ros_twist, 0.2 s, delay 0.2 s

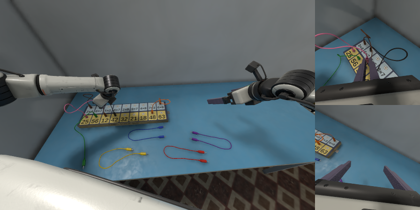R 594 -201 227, 61 23 -76, 54 -82 18, 128. L 472 443 115, 11 59 -80, 98 -18 0, 12. Base. Head 14 48. Camera 146 19 588, 65 16 -74, 24 -97 0

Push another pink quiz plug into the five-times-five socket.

right_twist: {linear: {x: 0.000, y: 0.000, z: 0.000}, angular: {x: 0.00, y: 0.00, z: 0.00}}
right_gripper: {position: 0.128}
left_twist: {linear: {x: 0.018, y: 0.003, z: -0.057}, angular: {x: 0.07, y: -0.02, z: -0.01}}
left_gripper: {position: 0.000}
cmd_vel: {linear: {x: 0.000, y: 0.000}, angular: {z: 0.00}}
head: {pan: 0.00, tilt: 0.00}
